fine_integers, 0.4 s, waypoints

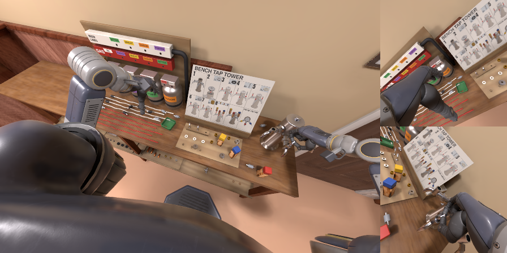R 481 -329 986, 7 5 -100, 82 57 9, 0, tips 18 36 105, 19 54 108, 7 45 62, -10 42 56, -22 42 51. L 382 295 1131, 0 0 -100, -100 0 0, 96, tips 15 12 123, 21 -106 124, 4 -106 125, -13 -107 122, -28 -104 102. Base. Camera 98 23 1507, 50 18 -85, 33 -94 0
48117,-32927,98594,14329,27469,1200,0,1770,3589,10550,1885,5370,10793,667,4462,6244,-1036,4225,5617,-2188,4169,5113,38168,29484,113085,22196,-22205,-13,9600,1504,1198,12309,2111,-10565,12424,400,-10619,12530,-1254,-10690,12154,-2815,-10437,10222,0,0,0

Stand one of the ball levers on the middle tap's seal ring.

48132,-32939,98565,14396,27470,1157,792,1754,2855,10677,1765,6199,10807,667,4413,6490,-1046,4238,5753,-2121,4087,5170,38182,29529,113065,22199,-22208,-1,9600,1504,1198,12309,2111,-10565,12424,400,-10619,12530,-1254,-10690,12154,-2815,-10437,10222,1,-55,-1
